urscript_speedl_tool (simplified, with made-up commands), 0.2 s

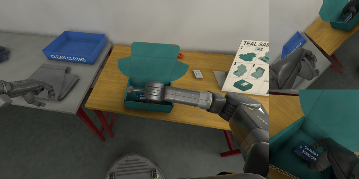R 78 545 367, 1 100 0, 12 0 99, 57, tips 15 15 125, 23 85 126, 6 88 125, -10 41 60, -21 40 54. L -371 402 253, 0 100 0, -35 0 -94, 26, tips 15 -26 124, 24 -67 125, 6 -67 125, -10 -40 66, -22 -39 60. Base. Head -5 49. Camera 570, 0 79 61, 100 -1 0

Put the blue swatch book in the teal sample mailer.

right: speedl(in_tool([0.000, -0.002, -0.147, 0.00, 0.00, 0.00]), a=5)
right: rq_move(36)
right: set_thumb([-0.002, -0.109, -0.007])
right: set_index([0.001, 0.060, -0.004])
right: set_middle([0.000, 0.046, 0.000])
right: set_ring([0.000, 0.000, 0.017])
right: set_little([-0.001, -0.003, 0.014])
left: speedl(in_tool([0.000, 0.000, 0.000, 0.00, 0.00, 0.00]), a=5)
left: rq_move(187)
left: set_thumb([0.000, 0.000, 0.000])
left: set_index([0.000, 0.000, 0.000])
left: set_middle([0.000, 0.000, 0.000])
left: set_ring([0.000, 0.000, 0.000])
left: set_little([0.000, 0.000, 0.000])
set_base([0.000, 0.000, 0.00])
set_head([0.00, 0.00])
